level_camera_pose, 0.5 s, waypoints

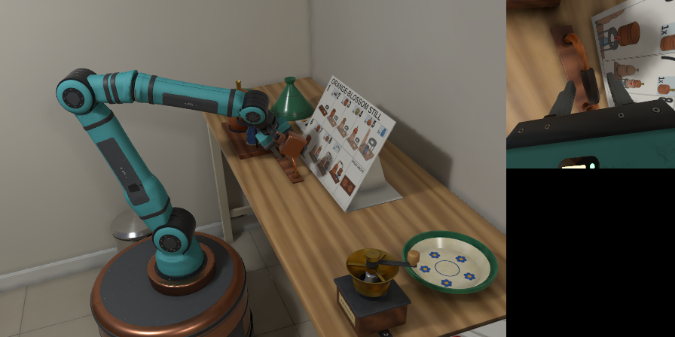R 46 802 1477, 42 87 26, 84 -48 24, 55. Camera 872, -4 50 86, 100 9 0
R511700619542587526584452524055

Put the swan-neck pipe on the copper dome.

R511700619542587526584452524009
